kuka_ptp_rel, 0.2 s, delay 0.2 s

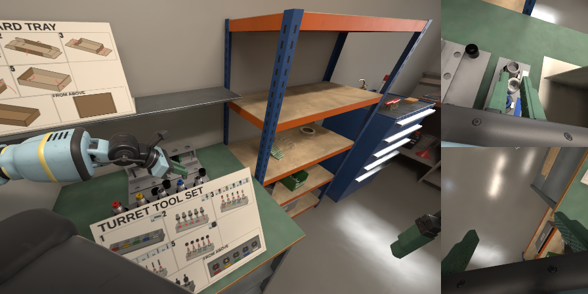R joints 91 62 -56 131 -76 111 -101, 319 -280 303, 0 1 -100, 17 99 1, 110. L joints 105 80 -105 122 -98 37 4, 457 300 202, 53 -45 -72, -64 -77 0, 18. Torso joints 503. Base. Camera 115 30 604, 76 28 -58, 34 -94 0

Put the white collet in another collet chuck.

L: PTP_REL {A1 -0.63, A2 -2.96, A3 0.34, A4 -2.06, A5 0.00, A6 -0.66, A7 1.31}
L: GRIP(0.1)
